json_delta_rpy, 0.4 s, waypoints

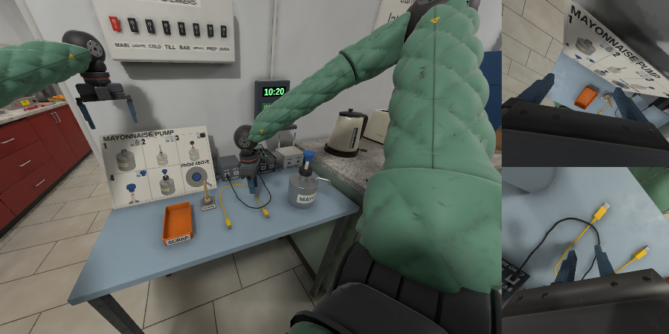R 536 -418 87, -11 -8 -99, -57 82 0, 34. L 882 -73 336, 0 0 -100, 0 -100 0, 110. Camera 131 -62 495, 66 -56 -50, -64 -77 0

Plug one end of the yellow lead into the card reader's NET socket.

{"right": {"position": {"x": -44.0, "y": -1.0, "z": -5.5}, "rotation": {"roll": -1.2, "pitch": 2.4, "yaw": -30.0}}, "left": {"position": {"x": 0.0, "y": -0.4, "z": -0.2}}}
